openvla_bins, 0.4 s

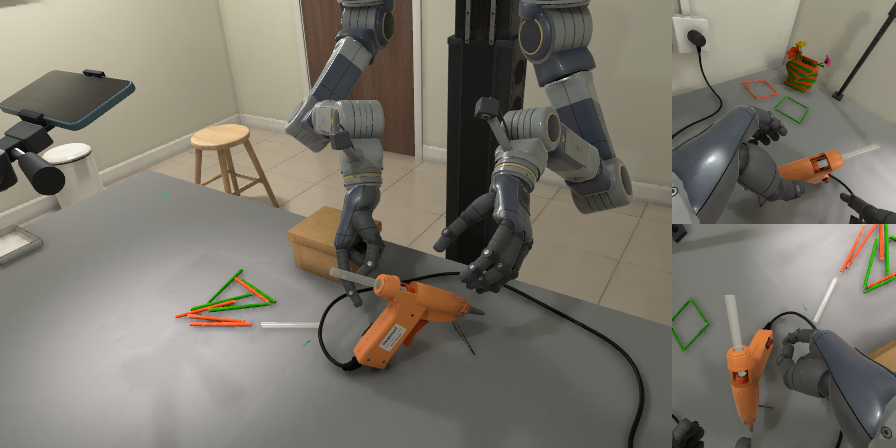R 79 71 770, 63 74 -24, -70 68 22, 0, tips 33 78 95, 29 109 121, 6 40 64, -10 38 59, -22 37 54. L 161 47 704, -71 69 14, -27 -46 85, 66, tips 15 -6 125, 21 -87 125, 4 -87 125, -13 -88 122, -28 -89 109. Camera 551, -9 -86 -50

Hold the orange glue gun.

129 136 131 128 128 128 0 128 128 128 128 128 128 128 128 128 128 128 128 128 128 128 116 147 136 128 129 129 175 128 128 128 128 128 128 128 128 128 128 128 128 128 128 128
